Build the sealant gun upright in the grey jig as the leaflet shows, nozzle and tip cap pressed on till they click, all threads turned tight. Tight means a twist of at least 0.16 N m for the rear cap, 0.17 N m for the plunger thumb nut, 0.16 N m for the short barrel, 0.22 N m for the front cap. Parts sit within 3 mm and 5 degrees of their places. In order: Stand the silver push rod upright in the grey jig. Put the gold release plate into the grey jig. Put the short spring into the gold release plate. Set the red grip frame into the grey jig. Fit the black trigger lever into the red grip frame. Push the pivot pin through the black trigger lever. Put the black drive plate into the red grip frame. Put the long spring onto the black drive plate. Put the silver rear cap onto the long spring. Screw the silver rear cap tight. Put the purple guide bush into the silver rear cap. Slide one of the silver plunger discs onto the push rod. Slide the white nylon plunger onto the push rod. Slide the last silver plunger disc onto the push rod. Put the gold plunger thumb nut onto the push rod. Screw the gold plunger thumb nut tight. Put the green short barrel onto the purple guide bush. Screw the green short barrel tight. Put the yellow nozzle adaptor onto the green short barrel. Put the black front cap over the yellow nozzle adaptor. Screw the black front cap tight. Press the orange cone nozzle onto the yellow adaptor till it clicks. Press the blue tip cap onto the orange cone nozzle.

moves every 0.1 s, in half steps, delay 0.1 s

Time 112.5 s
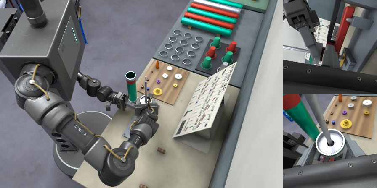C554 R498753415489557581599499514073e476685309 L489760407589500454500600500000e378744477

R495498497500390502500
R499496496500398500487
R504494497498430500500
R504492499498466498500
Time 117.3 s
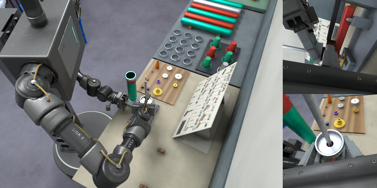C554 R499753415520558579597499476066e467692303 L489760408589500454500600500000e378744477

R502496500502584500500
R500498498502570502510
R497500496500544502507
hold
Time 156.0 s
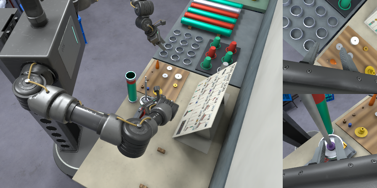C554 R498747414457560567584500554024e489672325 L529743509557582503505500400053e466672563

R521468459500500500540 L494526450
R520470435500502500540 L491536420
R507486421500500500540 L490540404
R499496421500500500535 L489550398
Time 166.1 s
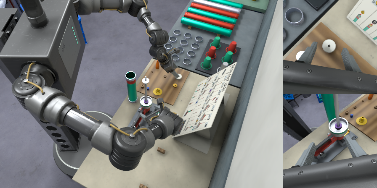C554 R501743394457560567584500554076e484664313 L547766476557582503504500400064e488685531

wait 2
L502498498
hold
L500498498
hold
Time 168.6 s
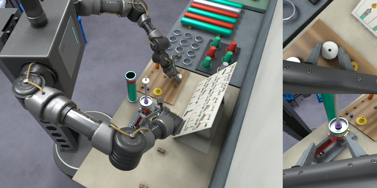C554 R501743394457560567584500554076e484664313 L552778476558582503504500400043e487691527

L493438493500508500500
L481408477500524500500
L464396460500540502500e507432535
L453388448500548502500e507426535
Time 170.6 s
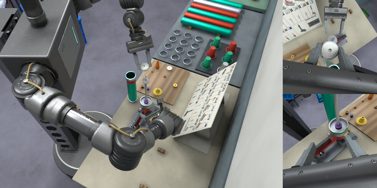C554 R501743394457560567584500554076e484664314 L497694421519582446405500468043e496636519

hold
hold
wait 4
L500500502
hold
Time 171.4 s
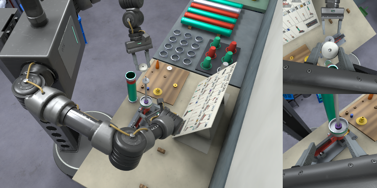C554 R501743394457560567584500554076e484664314 L496694420518582446405500470043e496636518

hold
hold
L504502479
L510504459
L512506455
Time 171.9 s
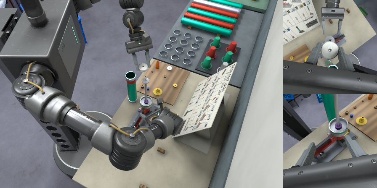C554 R501743394457560567584500554076e484664314 L497694418517582445405500470043e498636514

L510506466
L506508480
L504508491498500500500
L502514498
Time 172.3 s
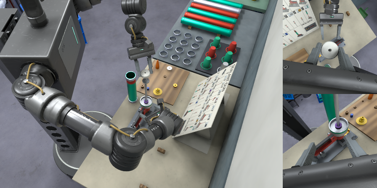C554 R501743394457560567584500554076e484664314 L499696412517582446405500470043e499638509

L500518498
hold
hold
hold
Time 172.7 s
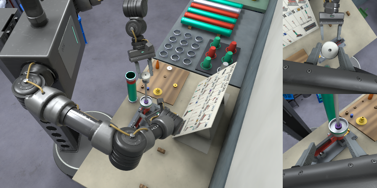C554 R501743394457560567584500554076e484664314 L499699411517582445405500470043e499640509

L498500502
hold
L500508500
L500520500
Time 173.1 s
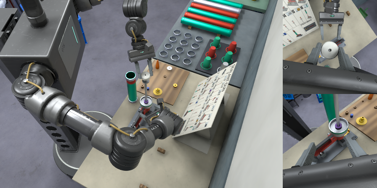C554 R501743394457560567584500554076e484664314 L499699412517582445405500470043e499641509

L500528500
L500530500
L500522500500500500510
L500510500500500500508
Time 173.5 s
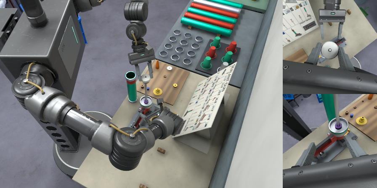C554 R501743394457560567584500554076e484664313 L499703412517582445405500470043e500644509

hold
L498500500
hold
hold
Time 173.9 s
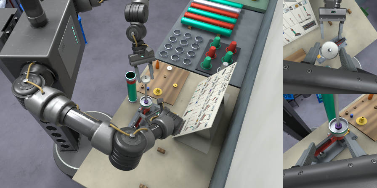C554 R501743394457560567584500554076e484664314 L499705412517582445405500470051e500645509

hold
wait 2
L495478515
L494460532
L506468550500502500500
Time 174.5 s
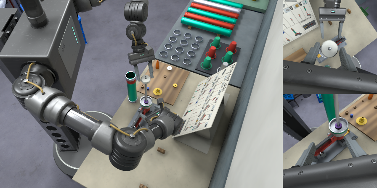C554 R501743394457560567584500554076e484664313 L498702413517582445405500470051e500644510

L521494565500504500503e479500573
L539522586500506500500e472528597
L550538602500508500500e462542609
L554550610500510500500e454554613
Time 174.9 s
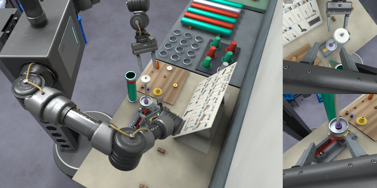C554 R501743394457560567584500554076e484664313 L503702428516582445404500473054e495644524

L554558610500510500500e450548601
L551564606500508500500
L550568602500508500500
L550572600500508500500
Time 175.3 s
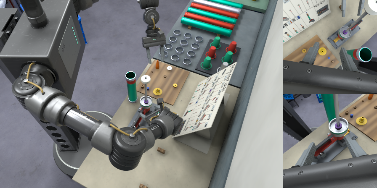C554 R501743394457560567584500554076e484665313 L515716452511582444402500480054e483656548

L549576598500506500500
L547580597500506500500
L544584593500508500500
L546586591502508498500
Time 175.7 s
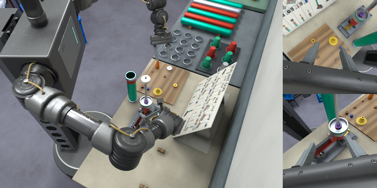C554 R501743394457560567584500554076e484665313 L525732472508582443401499485054e476664556

L545590587502508498500
L544594581500508500500
L539600574500510500500
L534594561500508500500
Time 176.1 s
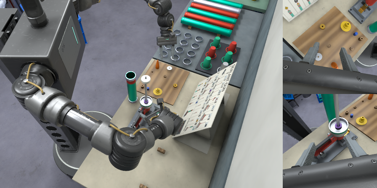C554 R501743394457560567584500554076e484665313 L533751489504581442400499491054e477671554

L527580544502508498500
L519556527
L511536516
L505514507502502500500
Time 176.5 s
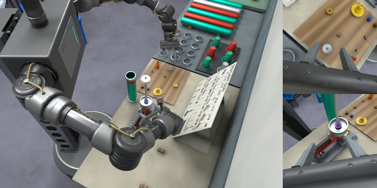C554 R501743394457560567584500554076e484665313 L537763495503582442400500495054e480676549

hold
L500500498500500500500
hold
hold
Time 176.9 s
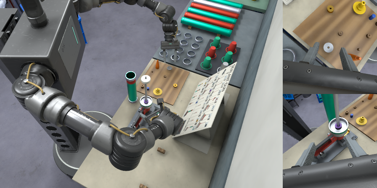C554 R501743394457560567584500554076e484665313 L538765496502582443400500496054e481677547

L500524492
L501550484
L500560480
L501548484
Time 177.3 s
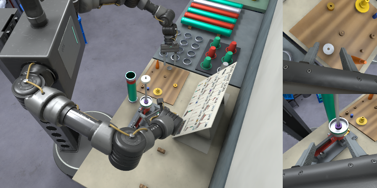C554 R501743394457560567584500554076e484665313 L538772493502582442400500496054e482682543

L500528490
hold
hold
L500498500500500500474
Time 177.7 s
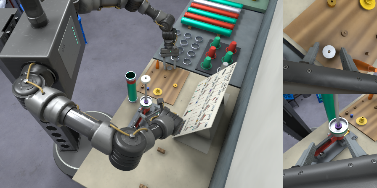C554 R501743394457560567584500554076e484665313 L538776492502582442400500496054e482684541

hold
L500500500
hold
hold
hold
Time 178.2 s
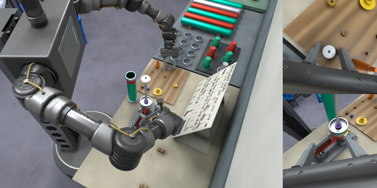C554 R501743394457560567584500554076e484665313 L538776492502582442400500496041e482684541

hold
hold
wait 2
L500474498
L498446492500502500500
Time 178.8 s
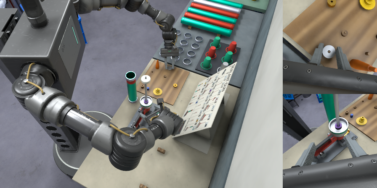C554 R501743394457560567584500554076e484665313 L538776492502582442400500496033e482684541

L492420471500510500500
L485408446500518500500
L480402428500524500500
L477402421500526500500
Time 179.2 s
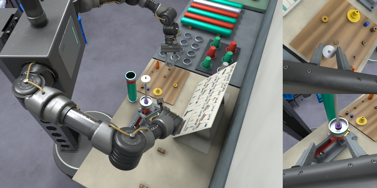C554 R501743394457560567584500554076e484665313 L536760485498582443400500504033e483676545

L474404417500526502500
L472404418500526502500
L469406414500526500500
L469410414500526500500
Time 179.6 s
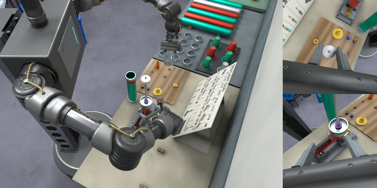C554 R501743394457560567584500554076e484665313 L530738466487582444403500524033e489662539

L465412411498528500500
L463414411498530502500
L460416410500530502500e527438430
L460420408500530500500e527442428
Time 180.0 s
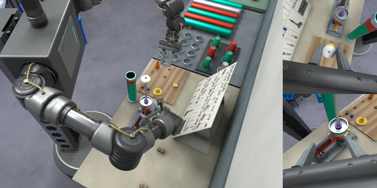C554 R501743394457560567584500554076e484665313 L524722450477582447409500540033e493655531

L456422407500532500500e523446418
L452424409500536500500e520448413
L446428411500538500500e514444402
L447430413500540500500e507440401
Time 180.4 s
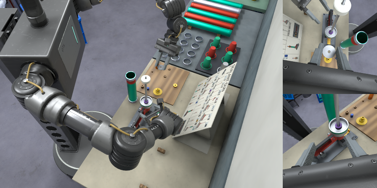C554 R501743394457560567584500554076e484665314 L515707432465582455421500561033e498643515

L445442425500542500500
L450454440498540500500
L463470464498530500500
L476482482500520502500e492470461
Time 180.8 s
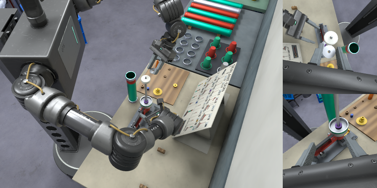C554 R501743394457560567584500554076e484664314 L505695417454582466441500580033e499632495

L489492494500510500500e494480479
L498498498500504500500
L500500500
hold
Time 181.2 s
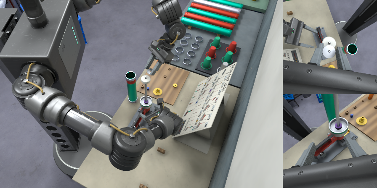C554 R501743394457560567584500554076e484665313 L503694416452582469446500584033e498628490

hold
L486502492
L475504485
L472506483
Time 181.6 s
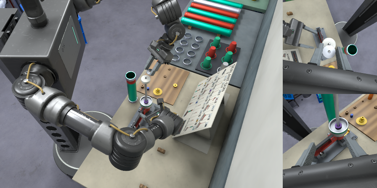C554 R501743394457560567584500554076e484664313 L501694415452582469446500584033e498628490

L479506486
L486508490
L493512495
L498516498
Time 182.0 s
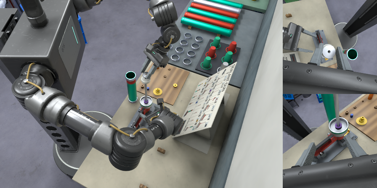C554 R501743394457560567584500554076e484665313 L497696412452582469446500584033e499630490

L498518500
L498512500
hold
hold
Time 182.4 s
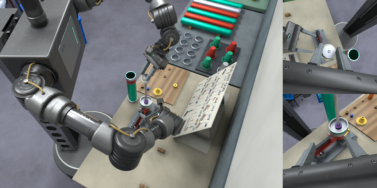C554 R501743394457560567584500554076e484665313 L497699412452582469446500584033e499632490

L500508500
L500516500500500500510
L500514500500500500508
hold
hold
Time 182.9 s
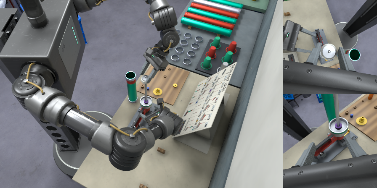C554 R501743394457560567584500554076e484665313 L497701412452582469446500584041e500634490

hold
hold
L512478508
L526462517500498500500
L536474526504484499500
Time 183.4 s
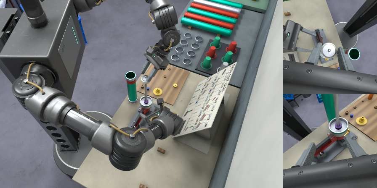C554 R501743394457560567584500554076e484665313 L498698413452582469446500584041e500633490

L539506533512468500503
L550542547521446502500
L565566561527426503500
L572582568529418501500
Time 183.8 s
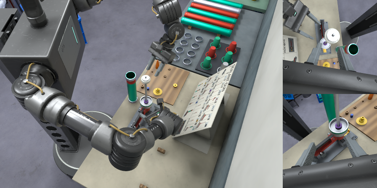C554 R501743394457560567584500554076e484665313 L509704422463586465420490560044e500635500

L575586571531418500500
L572588570531420500500
L568590568529422501500
L566594567529422501500
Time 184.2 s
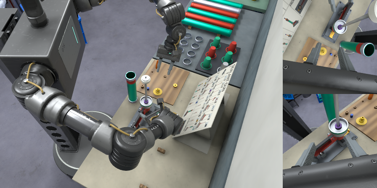C554 R501743394457560567584500554076e484664313 L522719435479592467402482512044e500643507

L563596565528424499500
L561602564528424499500
L554606559529424501500
L549610554529424501500
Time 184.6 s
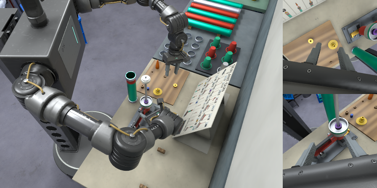C554 R501743394457560567584500554076e484664313 L535739448494597478411485457044e501654509

L544612549528426499500
L533602536524436499500
L521582524520448500500
L511558514514464499500
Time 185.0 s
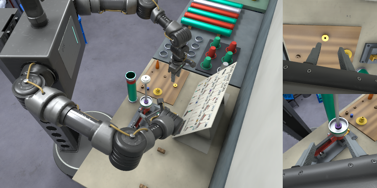C554 R501743394457560567584500554076e484664313 L543760458499600494442495419044e501667500

L505534507508478498500
L505514503
L502504500
hold
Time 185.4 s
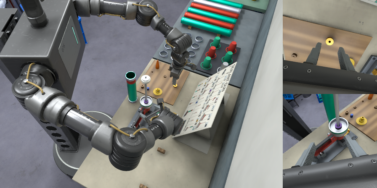C554 R501743394457560567584500554076e484664313 L544767459500600499454499411044e501673494

hold
hold
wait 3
L500526500500498500500
L502554500
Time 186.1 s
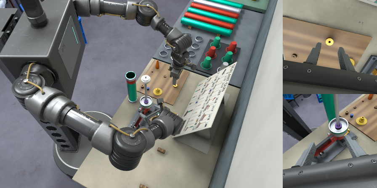C554 R501743394457560567584500554076e484664313 L544768459500600499454499411044e500674494

L500564500
L502552500
L500532500
hold
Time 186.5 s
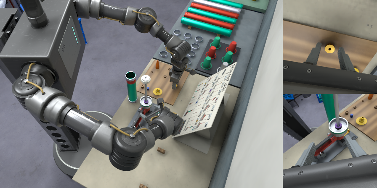C554 R501743394457560567584500554076e484665313 L544778459500600499455499411044e499680489

hold
L500500500500500500465
hold
hold
hold
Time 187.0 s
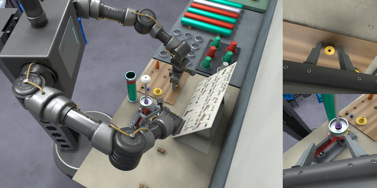C554 R501743394457560567584500554076e484665313 L544779459500600499454499411044e499681488

hold
hold
hold
hold
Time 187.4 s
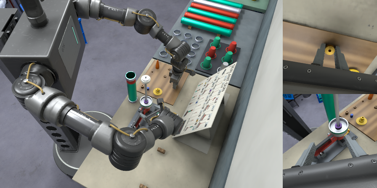C554 R501743394457560567584500554076e484665313 L544779459500600499454499411024e499681488

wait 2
L498470500500496500500
L495438497500490500500
L487404486500470500500
L475388474500450500500e514420532
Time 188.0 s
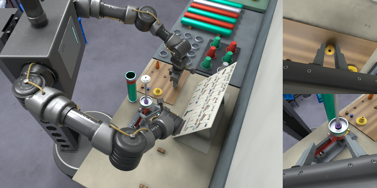C554 R501743394457560567584500554076e484665313 L544771458500600499459500409023e500675494

L465378464500440500500e514396522
L456380460500436502500e510388508
Re502502500 L450384453500436502500e503386493
L447386449500436502500e497382482
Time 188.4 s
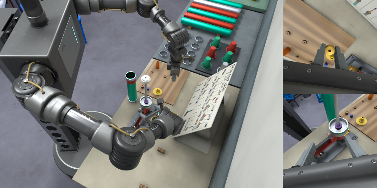C554 R501743394457560567584500554076e484664314 L538750452501600499494499400023e502659497

L443390446500438502500e491392475
L440392442500436502500e486402470
L437396437500438502500e480404461
L435400435500438502500e475406456
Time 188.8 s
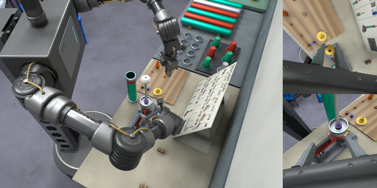C554 R501743394457560567584500554076e484664314 L525725440501600500542499409023e500633491

L432402434500436502500e471412453
L432404432500436502500e466418452
L430404430500434502500e462422450
L430408432500434502500e455420448
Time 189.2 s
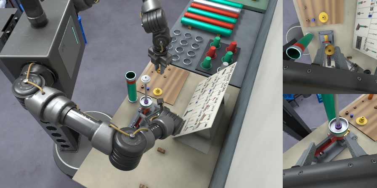C554 R501743394457560567584500554076e484665314 L514708428501600500573499432023e495620484

L437420439500438500500e459436455
L447434449498446500500e462446462
L465456466498462502500e473464475
L480472479500478502500e480474481
